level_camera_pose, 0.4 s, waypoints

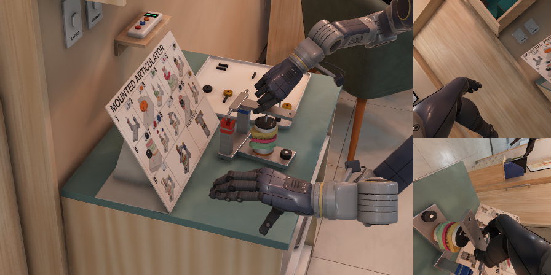R 164 907 1500, -56 78 27, -42 1 -91, 16, tips 14 25 124, 15 68 125, 6 45 63, -10 43 56, -22 42 51. L 86 776 937, -65 74 17, 72 67 -19, 96, tips 15 12 123, 21 -106 124, 4 -106 125, -13 -107 122, -28 -104 102. Base. Camera 1054, 2 56 83, 100 -3 0
R541727625444578527458501409016t500500500i500500500m500500500r500500500l500500500 L521694484435574517572567481096t500500500i500500500m500500500r500500500l500500500 B500500500

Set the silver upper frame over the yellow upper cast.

R541727624443578528457500410001t501521494i503478493m500499500 L522694484435574517572567481096
